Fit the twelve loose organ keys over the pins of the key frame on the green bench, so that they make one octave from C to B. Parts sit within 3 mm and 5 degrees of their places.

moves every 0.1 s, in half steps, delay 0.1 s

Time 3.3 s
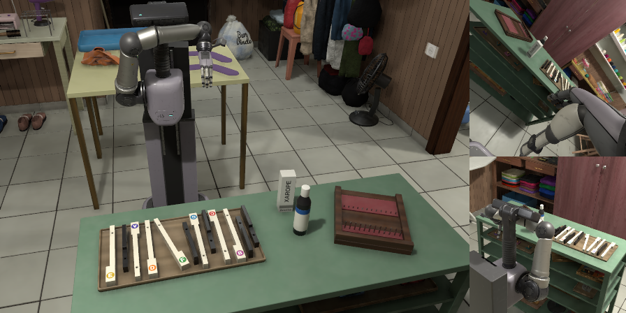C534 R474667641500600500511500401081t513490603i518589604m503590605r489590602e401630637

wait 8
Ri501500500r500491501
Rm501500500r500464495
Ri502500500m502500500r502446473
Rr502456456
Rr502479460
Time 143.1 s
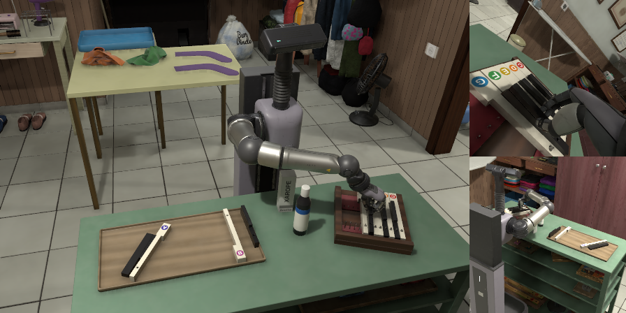C534 R613718503505599509598496480008t512530604i519550605m506550605r491536547e515674520

R501514504491500501500
R502512506491500501500
R502512506490500502500e498498501
hold
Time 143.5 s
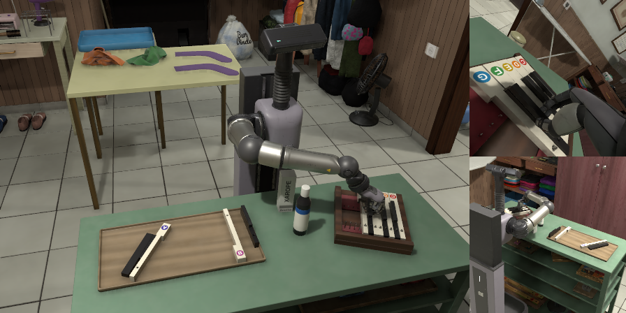C534 R613721504504600504598497480008t512530604i519550605m506550605r491536547e515673520

hold
hold
hold
hold
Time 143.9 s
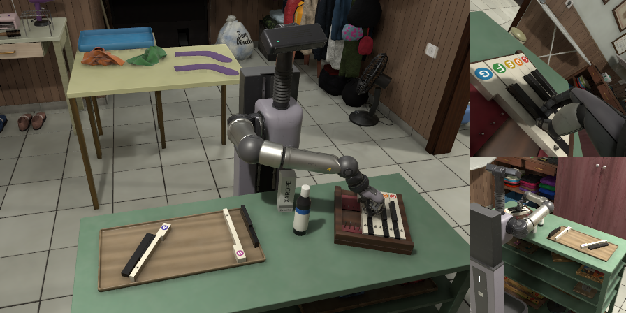C534 R613721504504600501598497480008t512530604i519550605m506550605r491536547e515673520

R501502502t501508498i500495499m500496499
R501500502t500501500i500499500m500499500
R501486502t500499500i500501500m500501500
R498466501t500498500i499503500m500503500
R487440492t500497499i500504499m500504499
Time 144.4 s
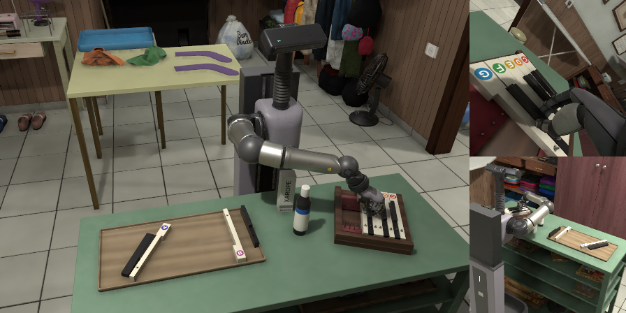C534 R613720504504600501598497480012t512527605i520551606m506552606r491536547e516672520

R470424477i500503500
R440424452500502500500t500498500r500499502
R412430430498502501500r500499504e438496499
R389444414498502501500r500499504e424506499
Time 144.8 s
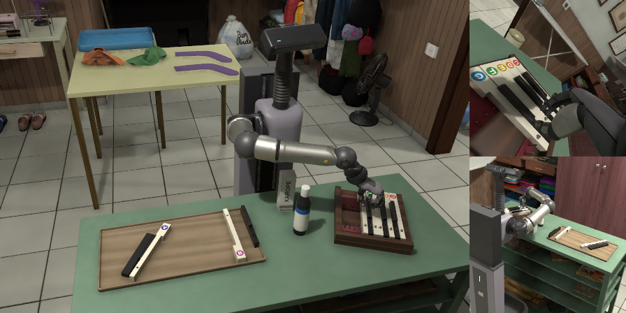C534 R605708497504600501598497479017t512525604i520554606m506555605r491536549e509669521

R376452409498502501500m500500501r500499505e424510499
R368462409500504500500r500499504e422512503
R365470411500504503500t501499500r500499504e427512507
R360480417500504503500e426516510
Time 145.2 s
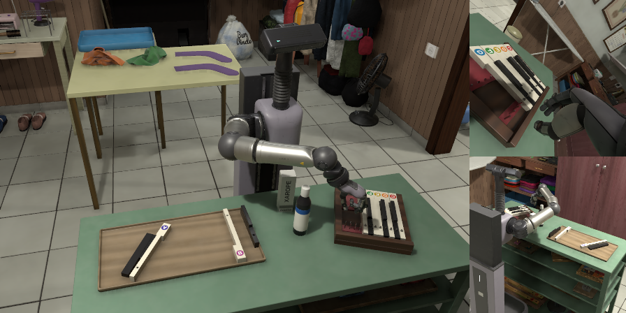C534 R585702482503600501597497478018t512525604i520554606m506555606r491534554e497671521

R356488427500504503500e426518513
R348498440500504503500e421522516
R345504452500504503500
R340514470500504503500
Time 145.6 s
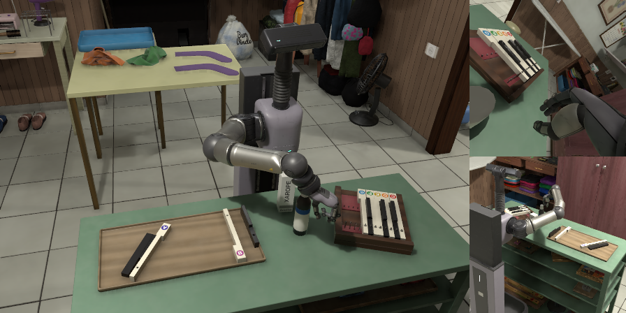C534 R561701471502600500597498475018t513524604i520554606m506555606r491534556e484674523

R339520483500504503500
R338524498500504503500
R340526509
R340528519500504503500e407536562
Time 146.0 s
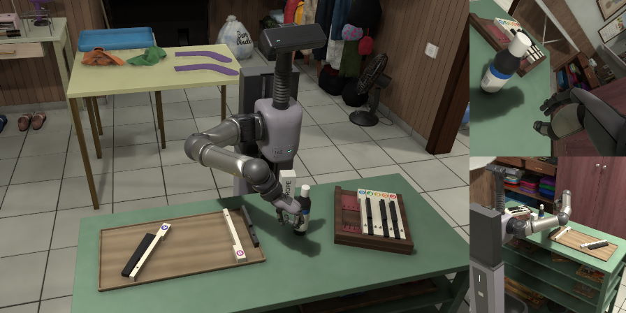C534 R534705469501600500596499473018t513524604i520554606m506555606r491534556e468678531

R341528523
R339528527501504502500
R341526530501504502500
R342526532
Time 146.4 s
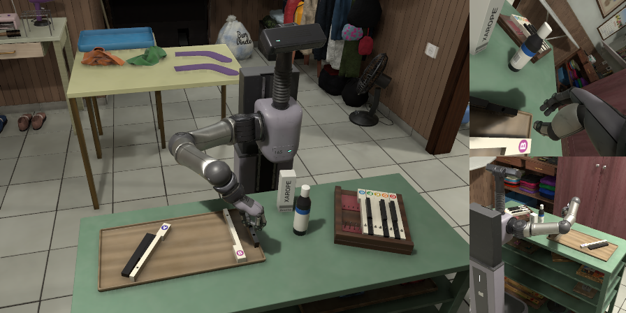C534 R508709472501600500596499471018t513524604i520554606m506555606r491534556e455683541

R346526531500502503500
R357524529500502503500
R375522526
R406520519
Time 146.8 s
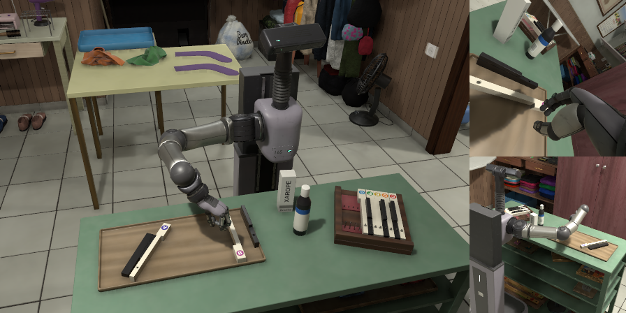C534 R484714477500600500595500470018t513524604i520554606m506555606r491534556e447686551

R438518512500502500500
R466512507
hold
hold
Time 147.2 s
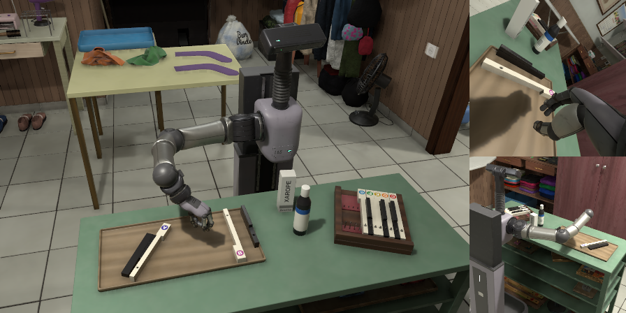C534 R476716478500600500595499470018t513524604i520554606m506555606r491534556e446688554

hold
hold
B500496500
B500485500
B500470500
